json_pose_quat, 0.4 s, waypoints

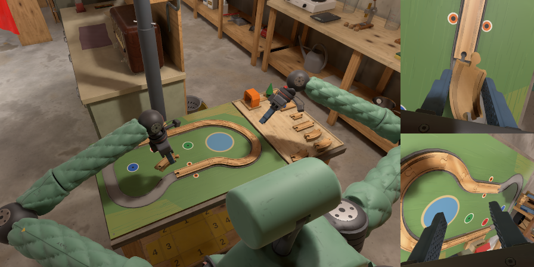R 584 -334 211, -1 67 -74, -54 62 57, 56. L 612 84 149, 0 -24 -97, -100 1 0, 40. Base. Camera -121 265 965, 67 -29 -68, -41 -91 -2
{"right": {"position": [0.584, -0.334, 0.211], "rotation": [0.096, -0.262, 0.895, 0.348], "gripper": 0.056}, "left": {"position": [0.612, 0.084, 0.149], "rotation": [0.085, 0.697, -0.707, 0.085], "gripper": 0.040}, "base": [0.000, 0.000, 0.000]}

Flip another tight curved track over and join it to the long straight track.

{"right": {"position": [0.583, -0.347, 0.210], "rotation": [0.102, -0.286, 0.893, 0.333]}, "left": {"position": [0.613, 0.084, 0.143], "rotation": [0.070, 0.712, -0.695, 0.068], "gripper": 0.025}}
